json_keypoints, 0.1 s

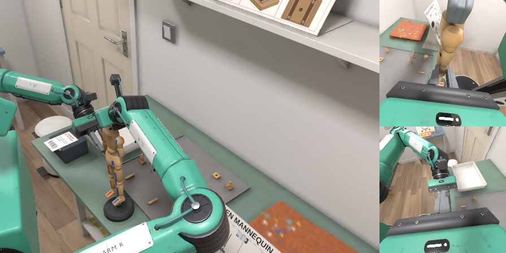R 377 260 1167, -25 78 -58, 95 31 -1, 0. L 372 263 1046, 27 -83 -49, -95 -31 -1, 17. Base. Camera 247 -639 1795, 34 73 -60, 92 -39 5
{"right": {"points": [407.2, 167.0, 1235.8, 367.1, 257.1, 1166.7, 386.1, 263.3, 1166.6]}, "left": {"points": [339.5, 362.5, 1104.9, 354.8, 257.4, 1046.1, 389.7, 268.8, 1046.3]}, "base": [0.0, 0.0, 0.000]}

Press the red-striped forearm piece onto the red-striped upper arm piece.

{"right": {"points": [406.9, 166.8, 1231.5, 366.8, 256.9, 1162.5, 385.8, 263.1, 1162.3]}, "left": {"points": [339.2, 361.7, 1108.4, 362.5, 259.2, 1049.8, 381.5, 265.4, 1049.9]}, "base": [0.1, 0.1, 0.000]}
